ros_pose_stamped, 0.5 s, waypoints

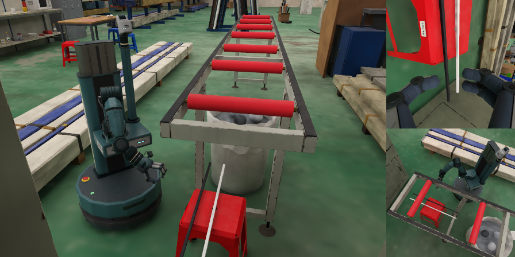R 583 32 581, 54 55 -64, 45 46 76, 28, tips 0 -21 108, 10 21 109, -10 21 109. Camera 1475 -373 1320, -75 48 -45, 54 84 0
pose: {position: {x: 0.5831, y: 0.0318, z: 0.5811}, orientation: {x: 0.345, y: 0.839, z: 0.391, w: 0.159}}
gripper: {position: 0.0277}
thumb: {thumb_x: 0.0000, thumb_y: -0.0214, thumb_z: 0.1084}
index: {index_x: 0.0097, index_y: 0.0207, index_z: 0.1093}
middle: {middle_x: -0.0097, middle_y: 0.0207, middle_z: 0.1093}

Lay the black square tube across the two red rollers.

pose: {position: {x: 0.5823, y: 0.0325, z: 0.5696}, orientation: {x: 0.344, y: 0.839, z: 0.390, w: 0.159}}
gripper: {position: 0.0274}
thumb: {thumb_x: 0.0000, thumb_y: -0.0212, thumb_z: 0.1082}
index: {index_x: 0.0097, index_y: 0.0203, index_z: 0.1096}
middle: {middle_x: -0.0097, middle_y: 0.0203, middle_z: 0.1096}
